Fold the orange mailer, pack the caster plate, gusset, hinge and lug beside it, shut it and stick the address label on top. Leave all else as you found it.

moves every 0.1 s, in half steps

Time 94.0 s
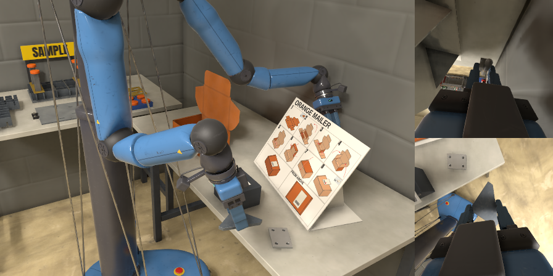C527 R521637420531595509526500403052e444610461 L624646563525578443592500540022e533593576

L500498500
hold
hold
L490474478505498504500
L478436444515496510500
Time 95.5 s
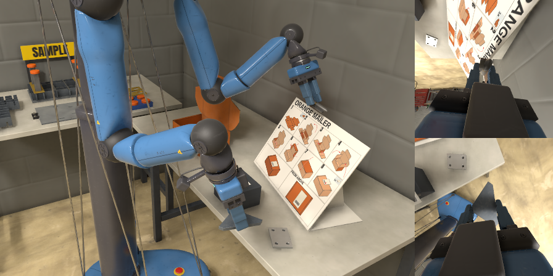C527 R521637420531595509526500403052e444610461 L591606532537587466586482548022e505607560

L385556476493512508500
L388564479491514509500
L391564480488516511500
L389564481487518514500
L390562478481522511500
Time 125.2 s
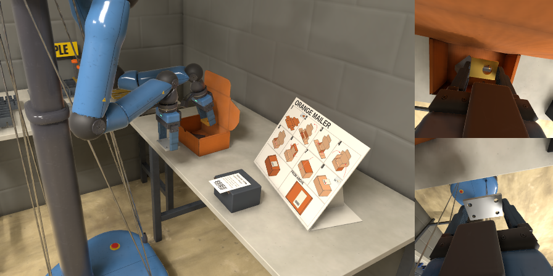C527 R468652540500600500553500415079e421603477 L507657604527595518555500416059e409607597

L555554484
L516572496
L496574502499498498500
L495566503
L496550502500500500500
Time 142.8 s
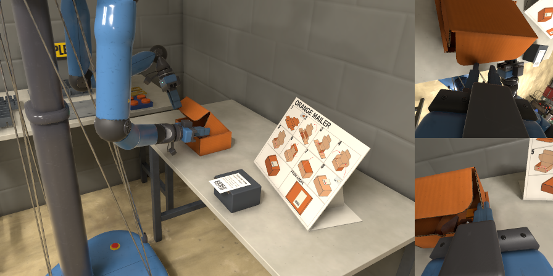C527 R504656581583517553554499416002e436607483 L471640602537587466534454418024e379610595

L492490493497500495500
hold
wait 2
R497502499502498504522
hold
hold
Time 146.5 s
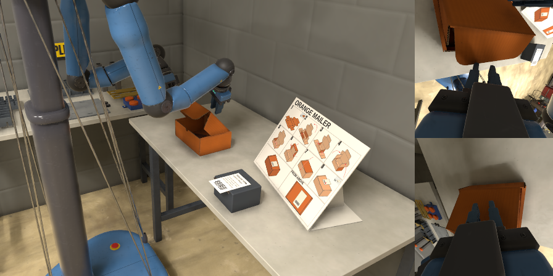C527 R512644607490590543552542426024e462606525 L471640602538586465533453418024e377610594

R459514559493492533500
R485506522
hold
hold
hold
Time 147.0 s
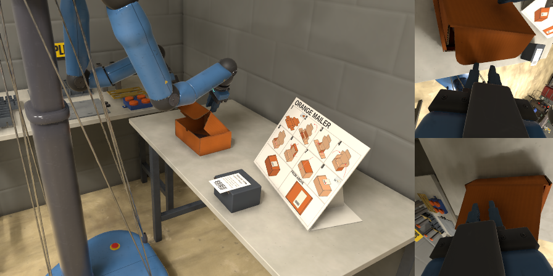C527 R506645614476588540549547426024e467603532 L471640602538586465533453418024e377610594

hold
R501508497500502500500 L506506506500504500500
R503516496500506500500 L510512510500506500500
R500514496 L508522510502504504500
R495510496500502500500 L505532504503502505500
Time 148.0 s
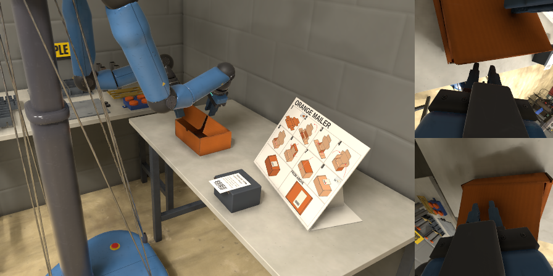C527 R505649613477588541546547425023e465604530 L475653605529590467533458415024e383610597

R496510497 L511520508502500504500
R496512497 L506520503
R494512497 L503520501
R494512497 L501520502
R496512497 L501518502
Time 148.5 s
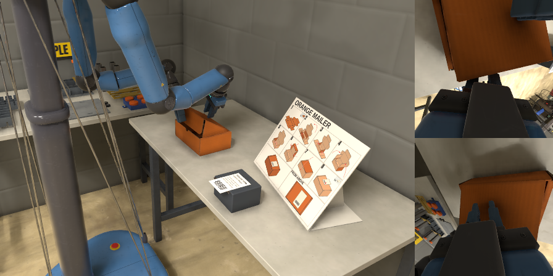C527 R504651612477588541546547425023e464604529 L476658606528590468534459415024e385610597

L500510500
hold
hold
hold
R499508498 L493496499
R497510499 L479490500
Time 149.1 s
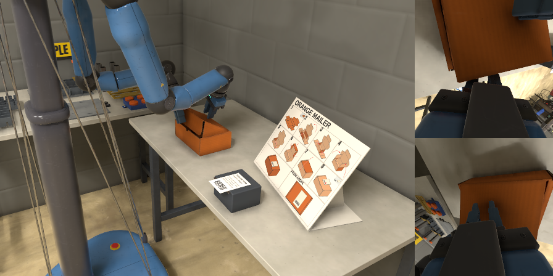C527 R504652612477588541546547425023e464605529 L475659605528590468534459415024e384610597

R496516497 L451480511
R494522497 L434474520
R494524497 L454484516
R496522497 L485496506
R499524498
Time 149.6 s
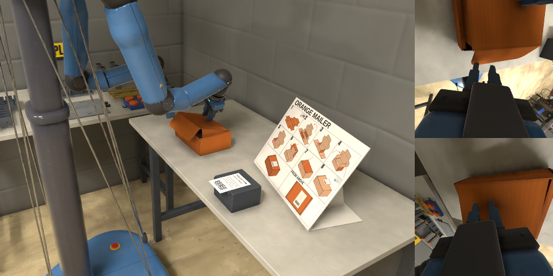C527 R502656611477588541546547425023e463605528 L464655608529590468534459415024e376609593

R500522500 L501500502501500502500
R501518502
R501512502
R503508501 L500500500
R503504501
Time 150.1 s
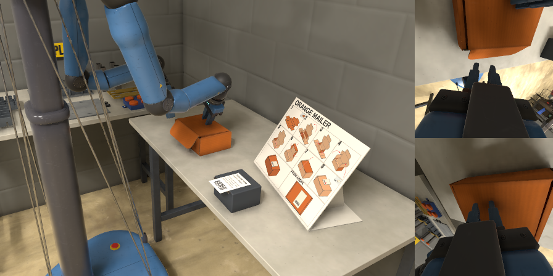C527 R502659611477588541546547425023e462605528 L464654608528590468534460415024e376609593

R505492497
R507478492
R505480493
hold
hold
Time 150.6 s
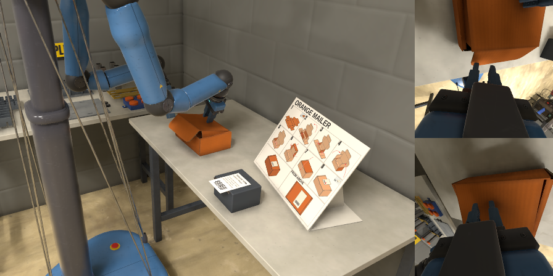C527 R503656610477588541546547425024e462605527 L464655608528590468534459415024e376609593

hold
R499494507 L491482475488500479500
R500486513 L486460453480498463500
R503480510 L496444463486498474500
R506478506 L514436483
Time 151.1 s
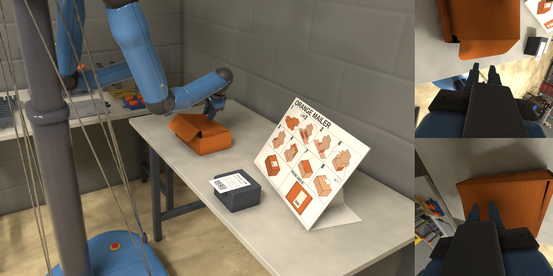C527 R503653612477588541547547425024e463605529 L463647602544581461527447420024e367608588

R510480506 L529434495
R513482507 L537434505
R513484507 L535440510501500502500
R511486508 L529452511
R506490503 L516472505
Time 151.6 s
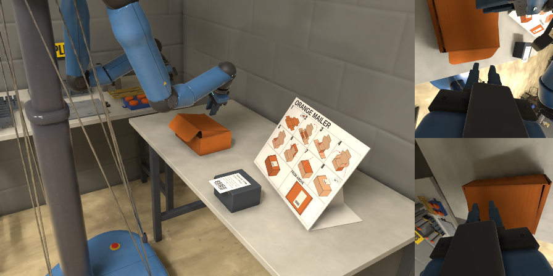C527 R507648614477588541546547425024e466603531 L472630603543581461527447420024e378610594

R500496500
hold
L498500501
L496504505499500498520
L474522523492502490500
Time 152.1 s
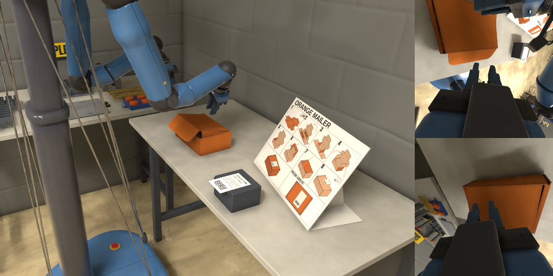C527 R506648614477588541546547425024e466603531 L472629603544581461526446420024e378610594

L450544541487506480500
L437552548486506474500
L441556546485506472500
L462570534484506470500
L487584518483508468500
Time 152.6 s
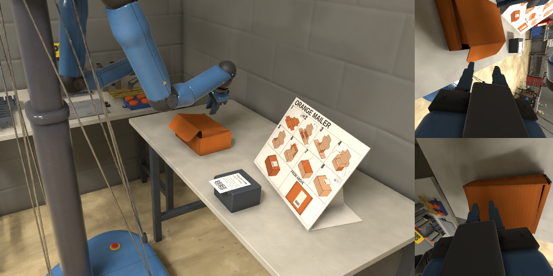C527 R506647614477588541547547425024e466603531 L458644615559561447507431428044e375608583

L514590501484508470500
L531584490487506475500
L532552476492502486500
L527520467
L522504465
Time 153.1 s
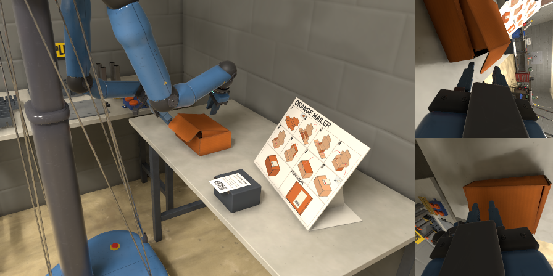C527 R507648614477588541546547425024e466603531 L464662611566543439490424436044e378609588

L516496471
L507482483498500505500
L499468494494500510500
L501456502491500516500
L506448503486500521500
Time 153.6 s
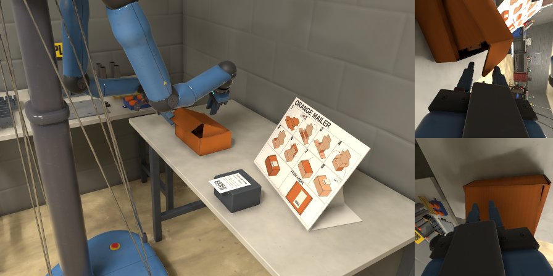C527 R507648614477588541546547425024e466603531 L466655607563546437496421439044e376609587

L510444506486500521500
L513446507486500521500
L515448507486502521500
L516454509487502518500
L514462508490500515500
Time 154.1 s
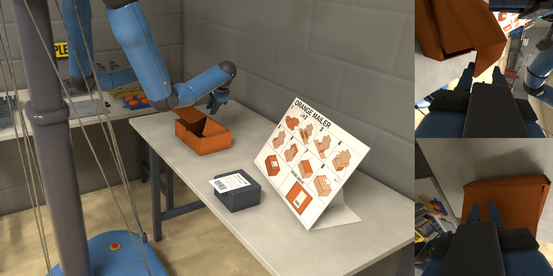C527 R507648614477588541546547425024e466603531 L470641609553549431513415449044e382610593

L509474509492500511500
L496494518
L483510532
L472502540
L470484541504500500500
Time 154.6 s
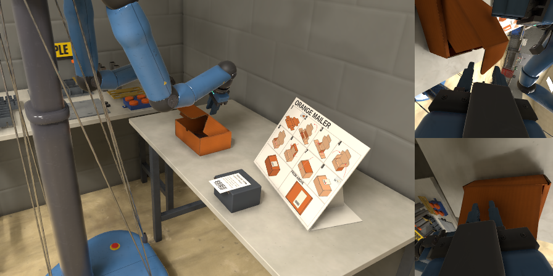C527 R507648614477588541546547425024e466603531 L468639616551549429517414452044e386610597

L483458519518500504500
L499440489532498508500
L515454457540498510500
L526480436541498512500
L533498427540498510500
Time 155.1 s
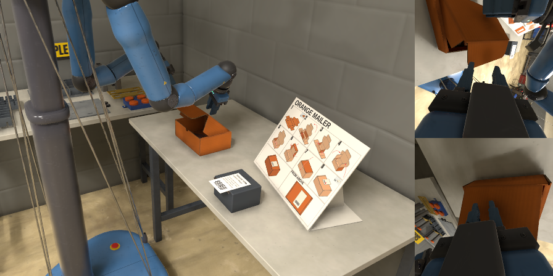C527 R506648614477588541546547425024e466603531 L469629610546571448524433430044e381610594

L533506434534500509500
L519504460518500504500
hold
L500500500500500500500
L500500500
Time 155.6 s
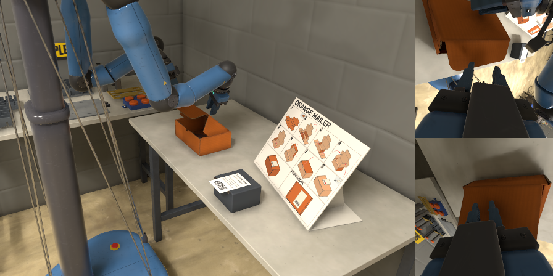C527 R507648614477588541546547425024e466603531 L473629601544581460527446420044e379610594

hold
hold
hold
R496498497 L496520497501500502500
R494496497 L491540496502500504500
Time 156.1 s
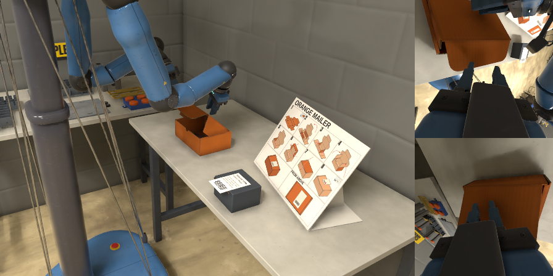C527 R506648614477588541546547425024e466603531 L473631601543581461527447420044e378610594

R490496494 L494544497504500507500
R490498494 L501540502507500508500
R493502495 L507536505508502510500
L511534508506502511500
R498502501 L516530509506500511500
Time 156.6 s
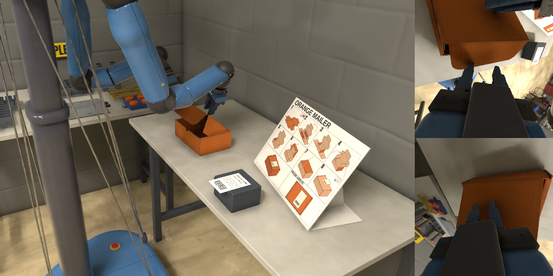C527 R504647612477588541546547425024e464604529 L473641601537586464530452417044e380610595

R498504501 L516530509505500509500
R496506497 L516526509504500507500
R495506496 L514522508504500507500
R496506497 L510520506504500507500
R495508496 L506520503
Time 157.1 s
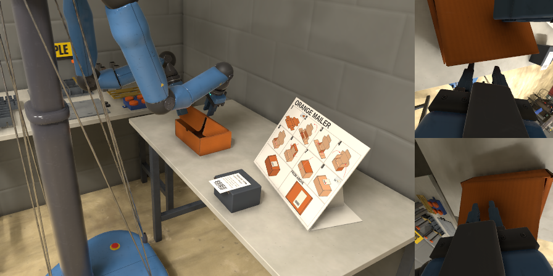C527 R503649612477588541547547425024e463605529 L477649603529590468534459416044e386610598

R494510497 L504518503
R494510497 L500518500502502499500
R494512497 L497520499
R496512497 L496520497
R496512497 L495518498499498498500
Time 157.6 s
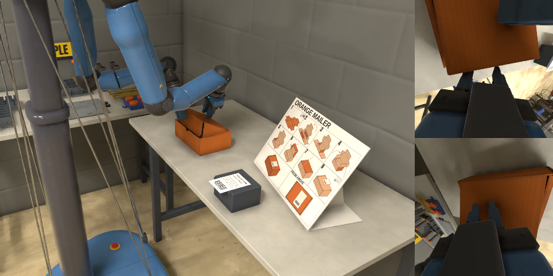C527 R502651611477588541547547425023e462605528 L477655603528591468534460415044e385610597

R496510497 L495516498
R497508499 L497510499499500498500
hold
R500502500
hold
hold
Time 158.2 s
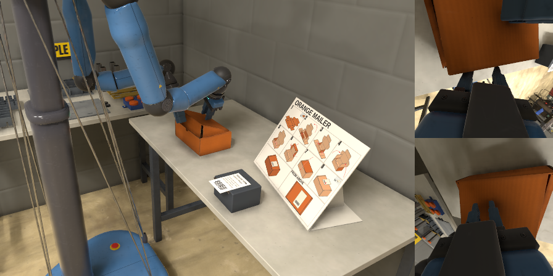C527 R502652611477588541547547425024e462605527 L476657603529590467534458416044e383610597

R500504500 L493494499
R499508498 L479490500
R497512499 L454480512
R497514499 L433474519
R497516499 L452482512
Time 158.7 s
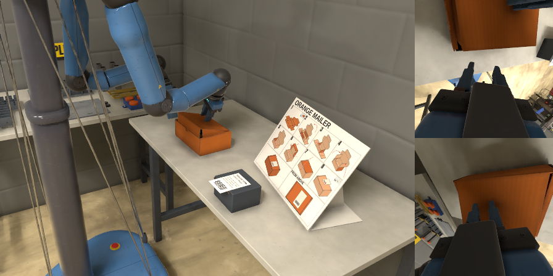C527 R501655610477588541546547425024e461606527 L465653605530590467534458416044e376609593

R497520499 L482496505
R499522498
R500520500
R501516502
R503512501
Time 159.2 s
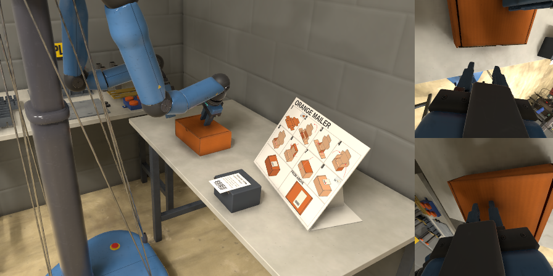C527 R500659610477588541546547425024e461606526 L464653605529590467534458415044e374609592

hold
R503500501
R505488497
R507474492
R505478493
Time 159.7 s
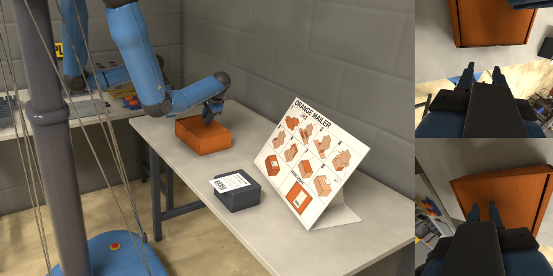C527 R502656609477588541546547425024e461606526 L464653605529590467534458416044e374609592

L499498498
hold
hold
hold
hold
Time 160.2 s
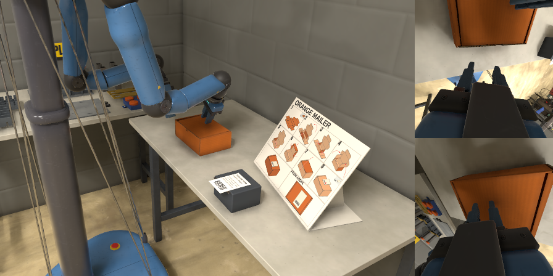C527 R501656609477588541546547425024e461606526 L464653605529590467534458415044e374609593

B496501497
B484502489
B469505479
B457508471
B451509467
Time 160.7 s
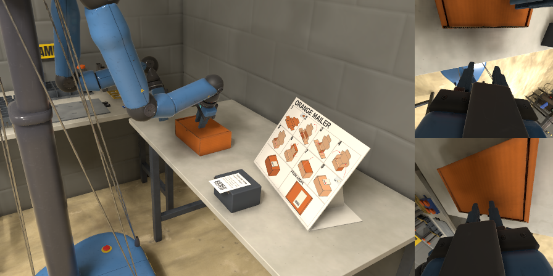C527 R493657596480588542541547422024e449606518 L455653595526590465528458413044e366609589

B452508468
B461507474
L507504505500500500500 B476505483
hold
L515506506
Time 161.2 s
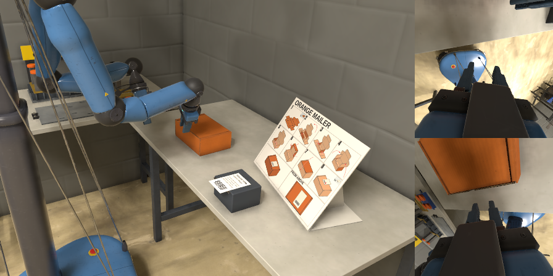C527 R480655584484588544536547419024e429606507 L443652585525590464521459411044e353609586

hold
hold
hold
hold
hold
